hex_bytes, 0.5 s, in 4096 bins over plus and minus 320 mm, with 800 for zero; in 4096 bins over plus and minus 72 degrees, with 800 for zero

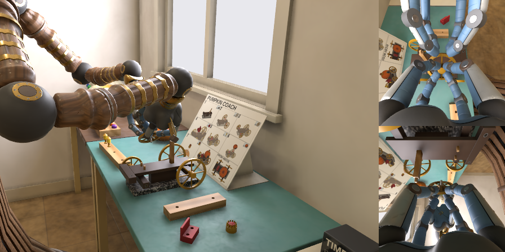R -115 331 1052, -31 69 65, -86 -50 12, 30, tips 0 -25 179, 24 0 179, 0 25 179, -24 0 179. L -138 360 1103, 32 71 -63, -41 -50 -77, 16, tips 0 17 177, 18 1 178, 0 -18 178, -18 0 178. Base. Camera 546, 1 29 96, 100 -3 0

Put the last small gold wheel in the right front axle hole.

8028008617FD7FE801E4480081F8007D78008007FF7E6800824802805800800800800800800FEB800800800800800800800800800800800800800800800
